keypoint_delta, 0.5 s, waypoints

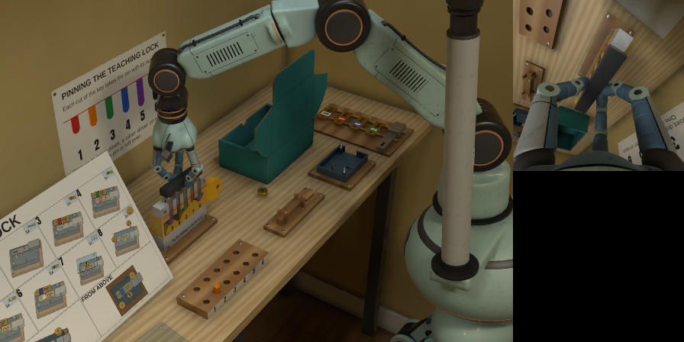R -164 945 1334, 3 100 1, -82 2 58, 13, tips 0 -23 146, 6 9 141, -5 9 142. Base. Camera 1101, 0 57 82, 100 0 0

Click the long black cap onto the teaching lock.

R494509498502498513525499498t500528485i481484484m520482481 B500500500
